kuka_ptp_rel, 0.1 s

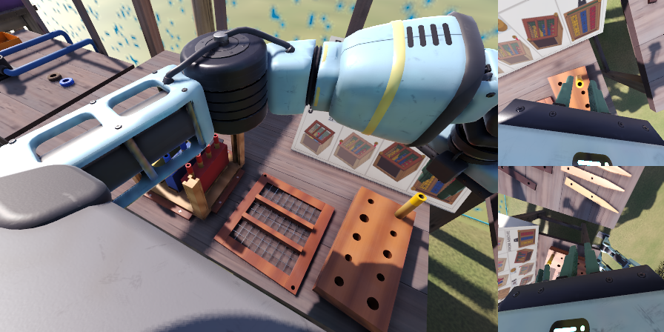R joints 158 65 -106 106 -68 105 101, 440 -366 302, 0 0 -100, -86 -51 0, 14. L joints 121 -8 -86 70 80 -82 -138, 537 -151 160, 24 -17 -96, -59 -81 -1, 29. Torso joints 388. Base. Head 29 52. Camera 187 36 484, 55 30 -78, 48 -88 0

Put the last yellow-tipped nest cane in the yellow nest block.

R: PTP_REL {A1 -0.01, A2 0.05, A3 -0.01, A4 -0.01, A5 -0.02, A6 0.00, A7 -0.06}
L: PTP_REL {A1 -0.30, A2 -0.10, A3 -0.20, A4 -0.07, A5 -0.24, A6 0.23, A7 0.06}
